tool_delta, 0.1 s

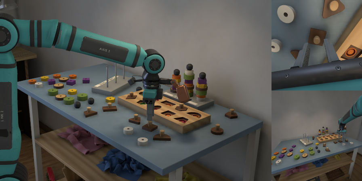R 66 633 1437, 0 100 0, 20 0 98, 36. Camera 1512, 0 34 94, 100 -1 0

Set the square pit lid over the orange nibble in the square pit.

R501501519
